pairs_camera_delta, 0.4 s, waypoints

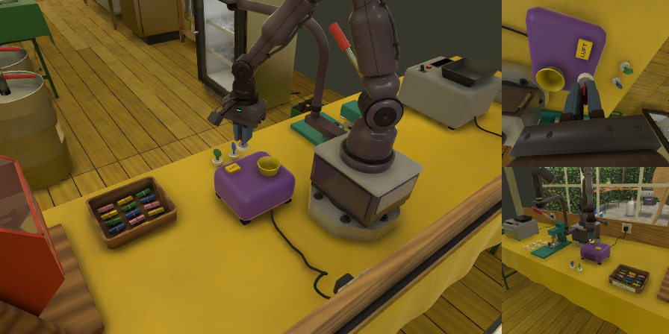R -19 -81 924, -3 77 63, -87 -33 36, 11. Camera 708, 3 -78 -63

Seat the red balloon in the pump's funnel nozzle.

position x=+66 y=+27 z=-20 rotation rx=-0.1 ry=+0.2 rz=-0.2 grip=-10
